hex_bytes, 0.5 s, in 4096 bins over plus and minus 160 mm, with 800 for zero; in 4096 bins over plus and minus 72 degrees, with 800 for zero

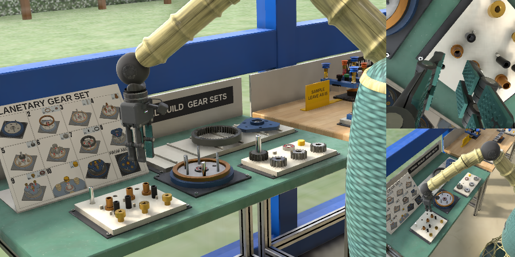R -168 482 1441, 1 100 0, -48 0 -88, 28. Camera 615, -2 28 96, 100 6 0

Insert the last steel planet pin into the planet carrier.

48EC748928008007FFBFF
